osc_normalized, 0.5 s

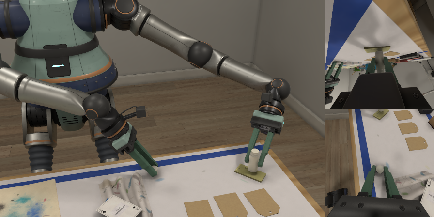R 500 231 18, 19 57 -80, 96 -28 2, 24. L 560 496 42, 62 -55 -56, 68 74 1, 24. Camera 1227 93 623, -85 19 -49, 23 97 -1

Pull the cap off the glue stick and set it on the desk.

[0.003, -0.001, -0.016, 0.000, 0.000, 0.000, 0.99, 0.005, -0.038, -0.046, 0.000, 0.000, 0.000, 1.00]
